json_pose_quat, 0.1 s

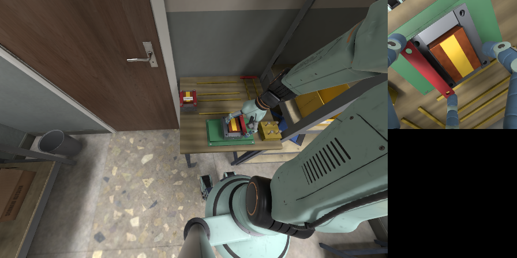R 286 -39 954, 2 30 -95, 91 40 15, 111, tips 0 -71 146, 44 25 148, -59 34 147. Base. Camera 33 202 1492, 42 -6 -91, -13 -99 0
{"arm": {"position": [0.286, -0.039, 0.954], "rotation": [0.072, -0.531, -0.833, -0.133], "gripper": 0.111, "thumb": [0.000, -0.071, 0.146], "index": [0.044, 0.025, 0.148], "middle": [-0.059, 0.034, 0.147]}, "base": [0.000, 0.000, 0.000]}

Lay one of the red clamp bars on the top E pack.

{"arm": {"position": [0.287, -0.036, 0.952], "gripper": 0.096, "thumb": [0.001, -0.060, 0.148], "middle": [-0.048, 0.020, 0.148]}}
